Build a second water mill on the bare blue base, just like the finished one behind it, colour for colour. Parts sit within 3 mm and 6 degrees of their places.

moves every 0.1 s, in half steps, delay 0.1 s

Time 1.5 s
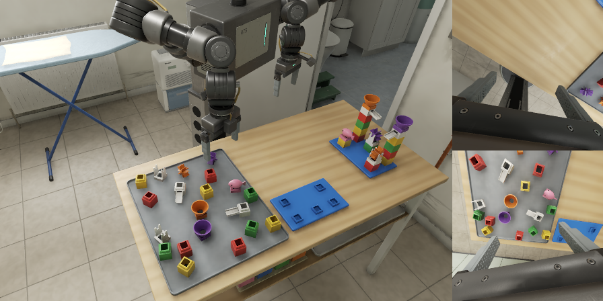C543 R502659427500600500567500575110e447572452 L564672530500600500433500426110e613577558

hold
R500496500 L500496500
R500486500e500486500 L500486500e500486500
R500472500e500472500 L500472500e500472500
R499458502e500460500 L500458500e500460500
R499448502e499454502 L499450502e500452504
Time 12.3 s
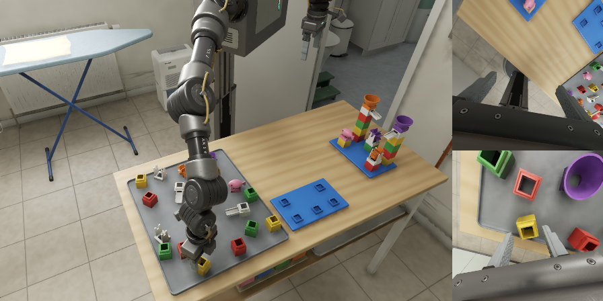C543 R488721370500600500552500585053e483617423 L582634534500600500447500415110e626539570

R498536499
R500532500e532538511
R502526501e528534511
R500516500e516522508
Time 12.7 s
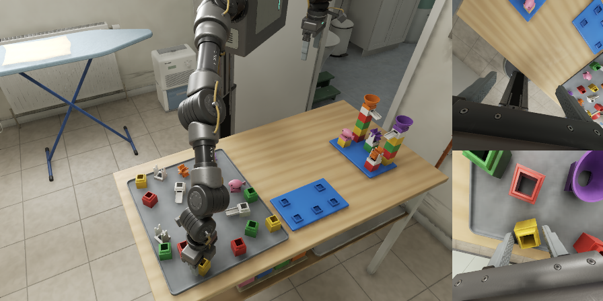C543 R488727370500600500553500585053e490625426 L582634533500600500447500415110e626539570

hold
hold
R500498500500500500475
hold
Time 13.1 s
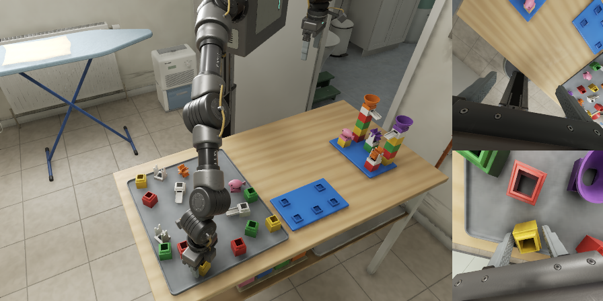C543 R488730370500600500553500585053e492628427 L583634533500600500447500415110e626539570

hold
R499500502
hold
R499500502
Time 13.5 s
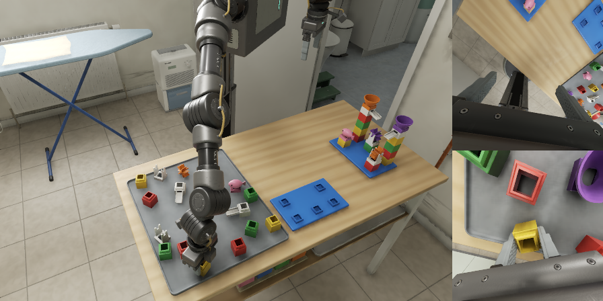C543 R488730370500600500553500585037e492627427 L582634533500600500447500415110e626539570

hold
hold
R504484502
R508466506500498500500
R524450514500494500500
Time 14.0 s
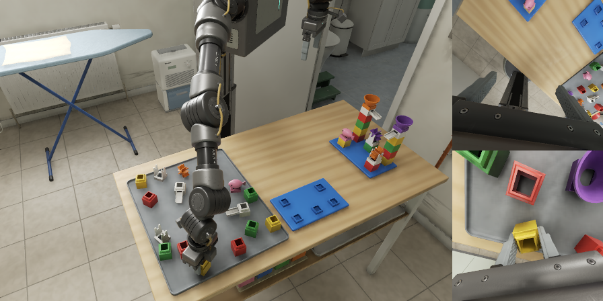C543 R488728370500600500553501585037e491626426 L583635533500600500447500415110e626539570

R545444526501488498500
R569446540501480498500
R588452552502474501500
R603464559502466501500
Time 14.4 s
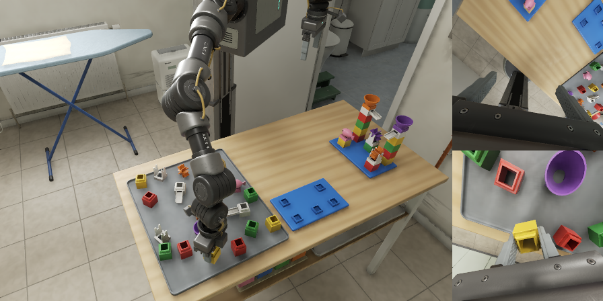C543 R498718376500600499544500590037e480613423 L582634533500600500447500415110e626539570

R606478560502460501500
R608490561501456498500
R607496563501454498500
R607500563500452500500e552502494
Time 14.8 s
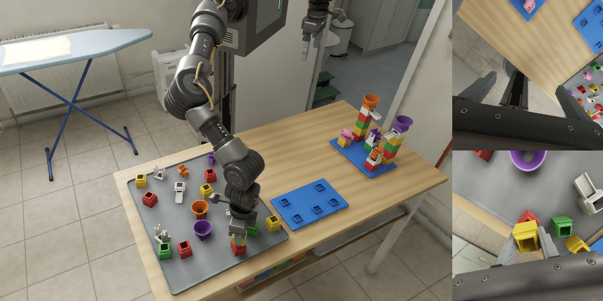C543 R519714388500600500518500598037e481609422 L583634533500600500447500415110e626539570

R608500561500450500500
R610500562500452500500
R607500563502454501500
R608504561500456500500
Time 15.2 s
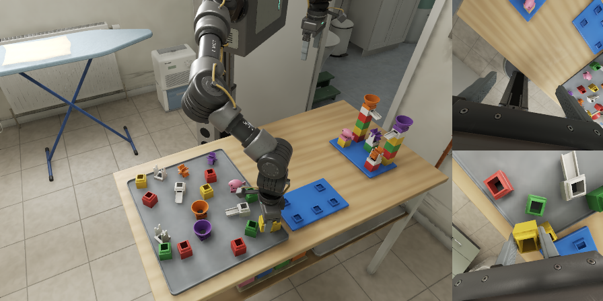C543 R540714400500600500485500599037e492610421 L582634533500600500447500415110e626539570

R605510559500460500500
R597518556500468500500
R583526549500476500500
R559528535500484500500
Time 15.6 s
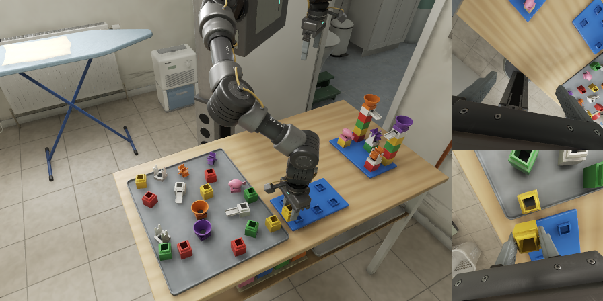C543 R560716411500600500460500592037e508614422 L582634533500600500447500415110e626539570

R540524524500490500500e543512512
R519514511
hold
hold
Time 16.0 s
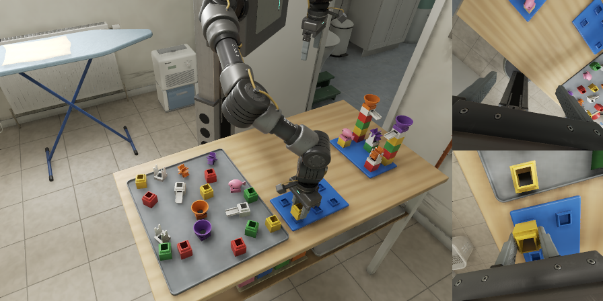C543 R567721415500600500455500589037e518617425 L583634533500600500447500415110e626539570

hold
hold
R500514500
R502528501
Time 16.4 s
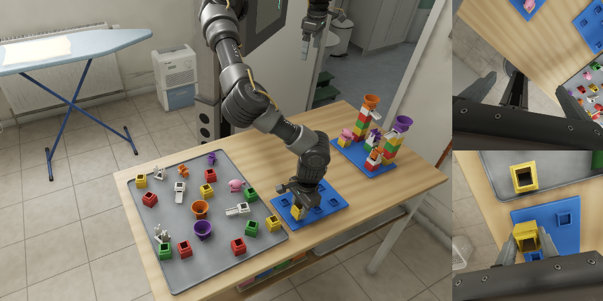C543 R567721415500600500455500589037e518617425 L582634533500600500447500415110e626539570

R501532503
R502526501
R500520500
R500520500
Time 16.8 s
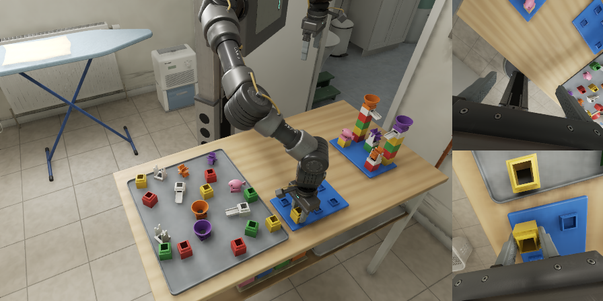C543 R568726415500600500455500589037e520621426 L583634533500600500447500415110e626539570

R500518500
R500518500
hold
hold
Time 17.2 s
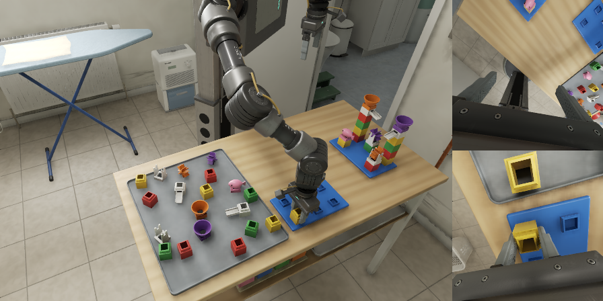C543 R568728415500600500455500589037e520622427 L582634534500600500447500415110e626539570

R500506500
R500500500500498500513
R500498500
hold
hold
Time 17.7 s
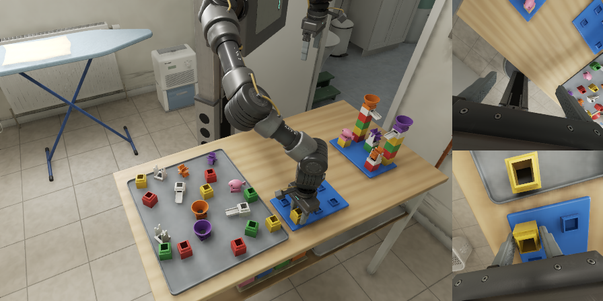C543 R568728415500600500454500589050e520622427 L583635533500600500447500415110e626539570

R499494502
R500480500
R498464499
R491450496
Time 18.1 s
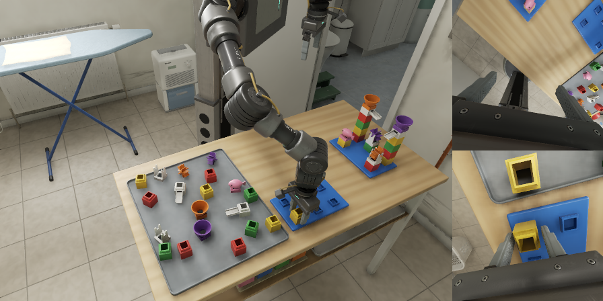C543 R567726415500600500454500589050e519621426 L582634534500600500447500415110e626539570

R478446494500502500500
R457456488500504500500
R434478481502504501504
R416500475502504501500
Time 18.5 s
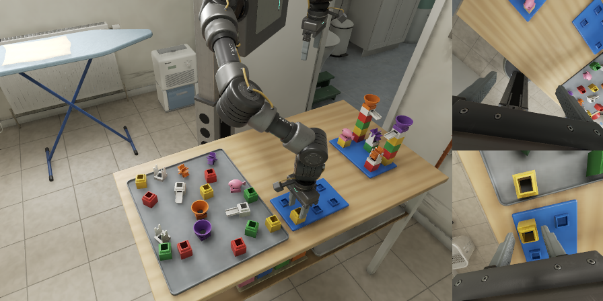C543 R565717414500600499455501589050e512615423 L583634533500600500447500415110e626539570

R415514474500506500500
R430522479
R456520485
R478512494
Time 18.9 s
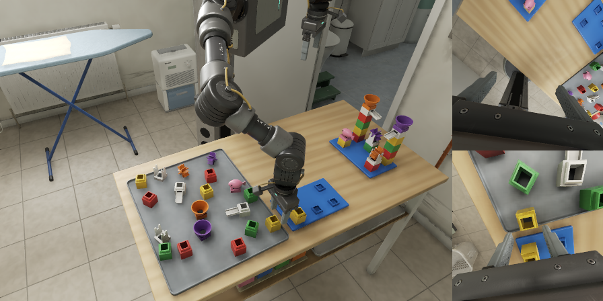C543 R548718409500600500458500591054e499614422 L582634533500600500447500415110e626539570

hold
hold
hold
hold
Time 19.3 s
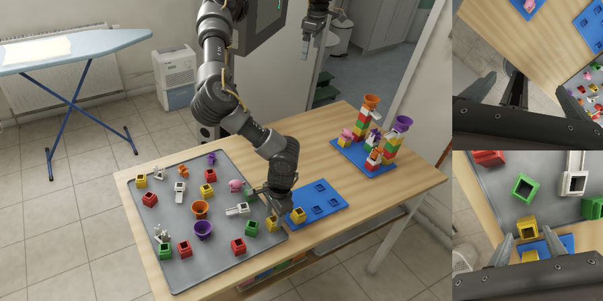C543 R545720408500600500458500591054e498614422 L583634534500600500447500415110e626539570

R502516501e511500501
R504530502e518512504
R504536502
R502534501
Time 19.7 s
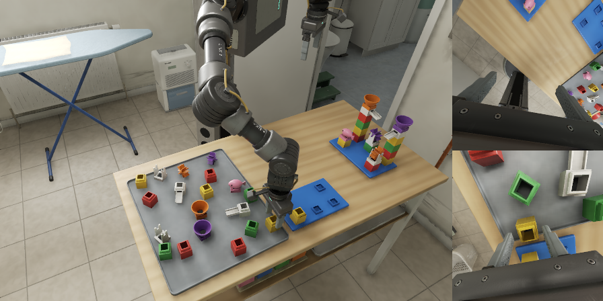C543 R545723409500600500458500591054e500615422 L582634533500600500447500415110e626539570

R499532502
R500528500
R499516502
R500506500
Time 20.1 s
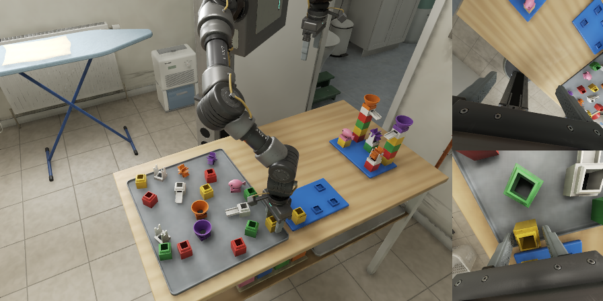C543 R546729409500600500458500591054e502619423 L582634533500600500447500415110e626539570

hold
R500500500500500500475
hold
hold
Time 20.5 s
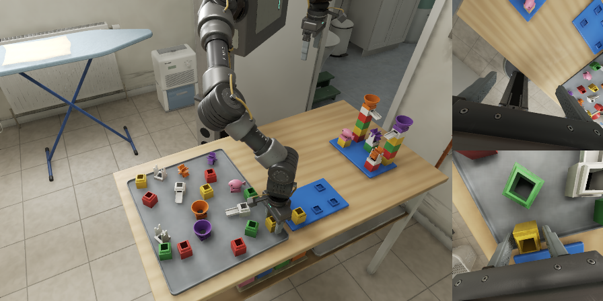C543 R546730409500600500458500591054e502620424 L582634533500600500447500415110e626539570

hold
hold
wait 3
R501482503
R505462509
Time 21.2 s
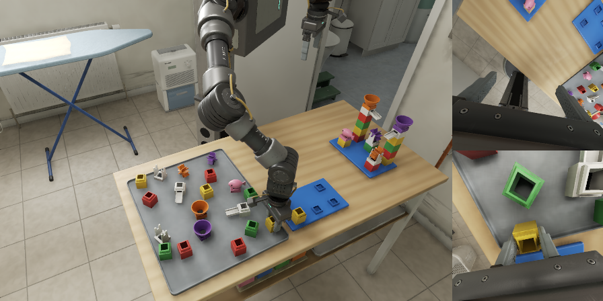C543 R546730409500600500458500591037e502620423 L582634533500600500447500415110e626539570

R515442525
R524434543
R538436563502498501500
R552450576
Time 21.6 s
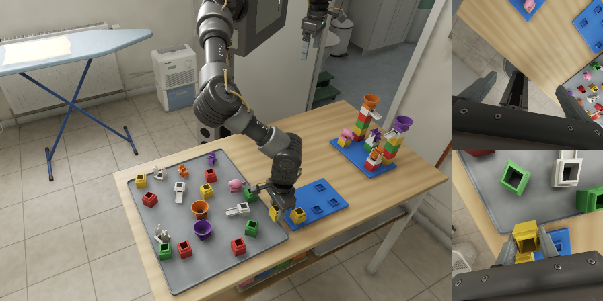C543 R549719414500600499458501591037e500615422 L582634533500600500447500415110e626539570

R568474584e552500503
R575496588500498500500e573512511
R585510586500496500500
R591514582
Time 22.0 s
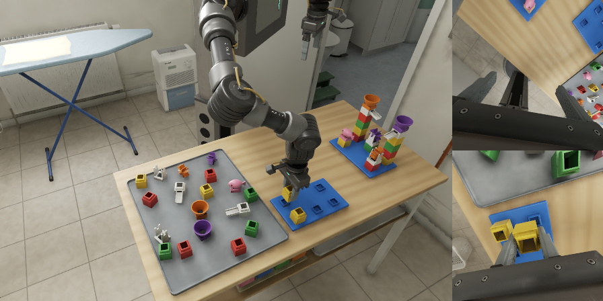C543 R562714431500600500457500590037e508614422 L582634533500600500447500415110e626539570

R597516576
R599514566500498500500
R599514557
R589514545500498500500
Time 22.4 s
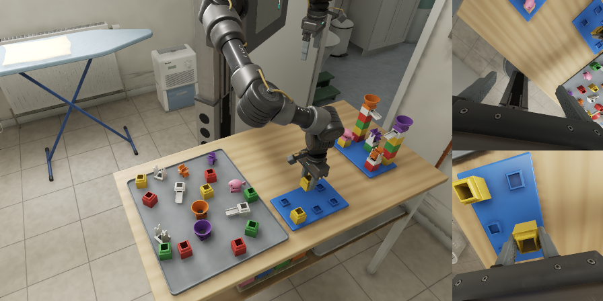C543 R579717444500600500456500590037e528620429 L582634533500600500447500415110e626539569

R567516532
R544514519
R520510510
hold
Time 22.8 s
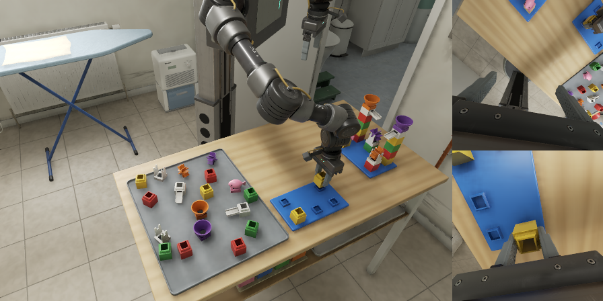C543 R594720451500600500455500589037e542623437 L583634534500600500447500415110e626539570

R500500500
hold
hold
hold
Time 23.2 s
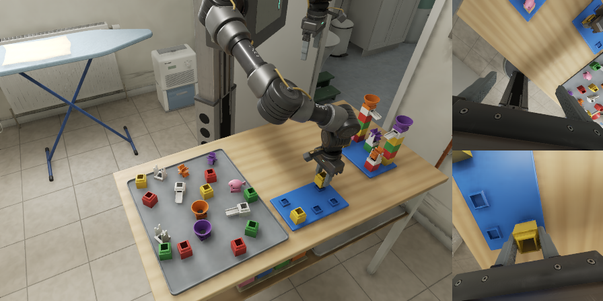C543 R594721451500600500455500589037e542624437 L582634533500600500447500415110e626539570

R500514500
R500528500e505510507
R500534500e506512510
R503526499
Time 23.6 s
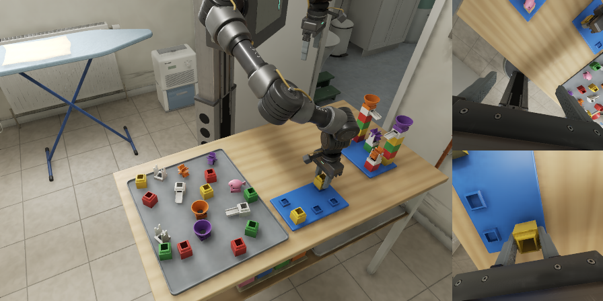C543 R594723451500600500455500589037e543625438 L582634534500600500447500415110e626539570

R502522501
R499520502
R500518500
R500516500
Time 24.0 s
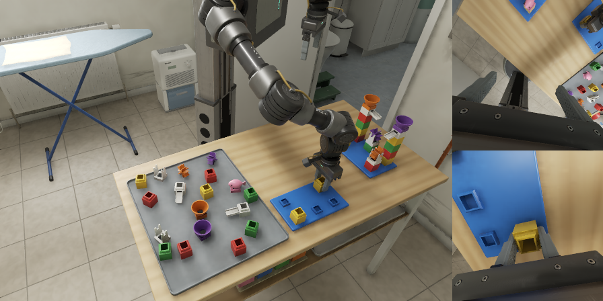C543 R594728451500600500455500589037e544627440 L582634534500600500447500415110e626539570

R500514500
hold
hold
R500506500
R500500500500500500513
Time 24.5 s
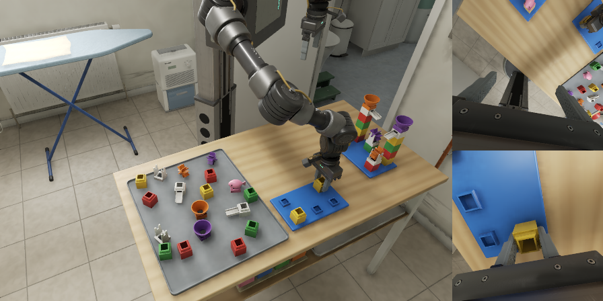C543 R594728451500600500455500589037e544627440 L582634534500600500447500415110e626539570

R500498500
hold
hold
R499496502
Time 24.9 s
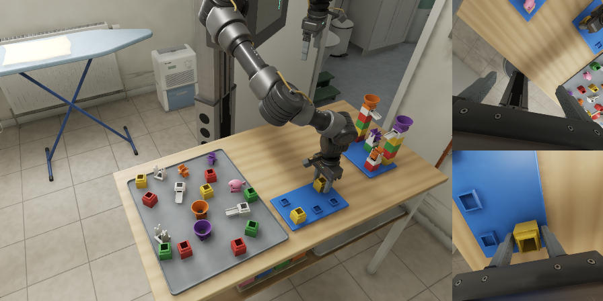C543 R595728451500600500455500589050e544627440 L583635533500600500447500415110e626539570

R499480502
R498460499
R488444497
R471440495
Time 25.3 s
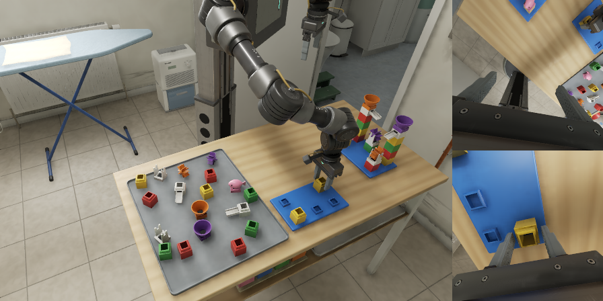C543 R594723451500600500455500589050e543625438 L583634533500600500447500415110e626539570

R443452490
R412470484500502500504
R387484481
R374492477502504501500e386482456
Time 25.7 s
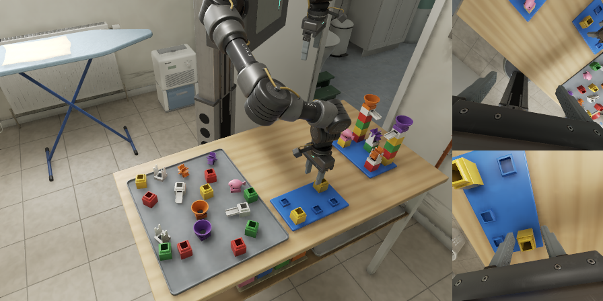C543 R582714449500600499455501589051e533620431 L583634534500600500447500415110e626539570

R367498476502504501500e381480462
R369504477
R368508478500504500500
R370512479
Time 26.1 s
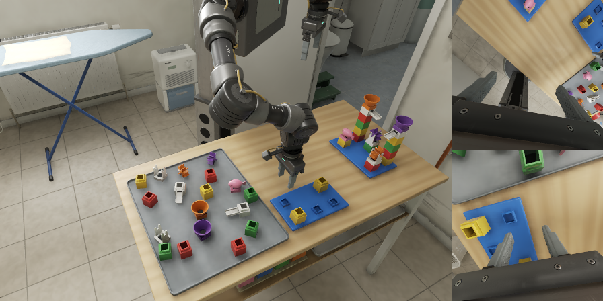C543 R556714444500600500457500590054e509617423 L582634533500600500447500415110e626539570

R377518478
R392522481500502500500
R420522486
R446522492
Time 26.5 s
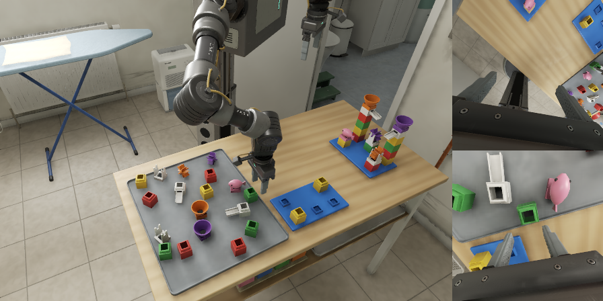C543 R533718440501600500459500591054e487614422 L582634533500600500447500415110e626539570

R475514497
hold
hold
hold
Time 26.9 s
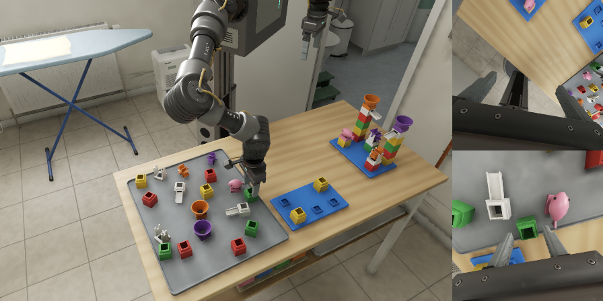C543 R528720439500600500459500591054e481613423 L583634533500600500447500415110e626539570

hold
R502514501
R504530502
R502538501
R502534501
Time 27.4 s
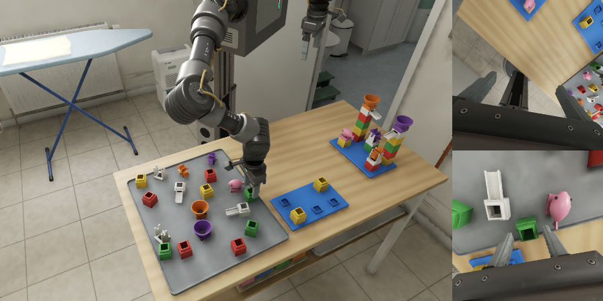C543 R528723439501600500459500591054e482615423 L582634534500600500447500415110e626539570

R500530500
R500526500
R498516499
R500506500
